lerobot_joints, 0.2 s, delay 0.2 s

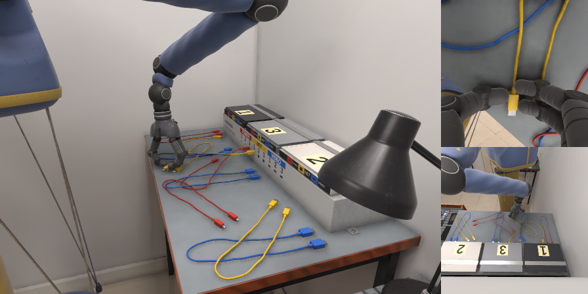R joints 84 37 -124 129 -70 -25 -112, 457 -214 5, -3 -12 -99, 38 -92 10, 9, tips 0 -19 159, 15 9 160, -15 16 159. Torso joints 859. Camera -112 -1038 464, 66 66 -36, 70 -71 -1
{"j1.pos": 84.5, "j2.pos": 36.7, "j3.pos": -123.9, "j4.pos": 128.9, "j5.pos": -70.1, "j6.pos": -24.8, "j7.pos": -111.6, "grip.pos": 6, "thumb_x.pos": 0.0, "thumb_y.pos": -19.4, "thumb_z.pos": 158.7, "index_x.pos": 15.2, "index_y.pos": 8.8, "index_z.pos": 160.1, "middle_x.pos": -15.2, "middle_y.pos": 15.9, "middle_z.pos": 159.0, "t1.pos": 858.6}

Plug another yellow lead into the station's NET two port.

{"j1.pos": 84.4, "j2.pos": 36.8, "j3.pos": -123.9, "j4.pos": 128.9, "j5.pos": -70.0, "j6.pos": -24.8, "j7.pos": -111.8, "grip.pos": 0, "thumb_x.pos": 0.0, "thumb_y.pos": -13.0, "thumb_z.pos": 156.4, "index_x.pos": 15.2, "index_y.pos": 7.3, "index_z.pos": 157.8, "middle_x.pos": -15.2, "middle_y.pos": 12.7, "middle_z.pos": 159.0, "t1.pos": 858.5}
